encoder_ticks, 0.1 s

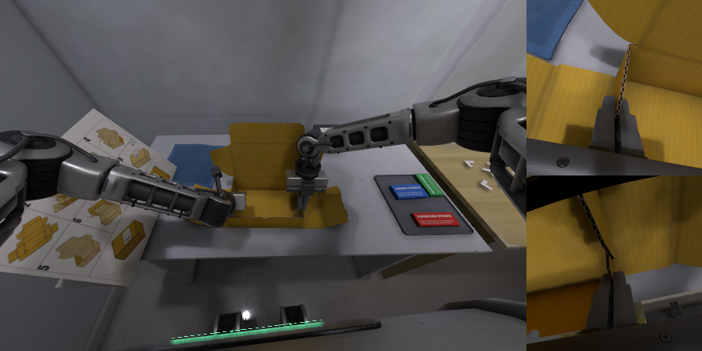R joints 87 32 -119 91 -75 68 -121, 379 -152 58, -33 4 -94, -11 -99 0, 2. L joints 77 22 -125 107 17 -66 113, 452 66 40, 66 -7 -75, -10 -99 0, 3. Torso joints 444. Base. Head -5 50. Camera 115 -7 544, 64 -6 -77, -9 -100 0
3034,2411,690,3085,1196,2819,666,2,2928,2303,631,3266,2243,1293,3335,3,444,0,0,2048,1988,2622

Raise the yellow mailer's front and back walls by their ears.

3029,2410,689,3080,1194,2814,666,0,2913,2297,625,3261,2220,1283,3349,0,443,0,0,2048,1989,2620
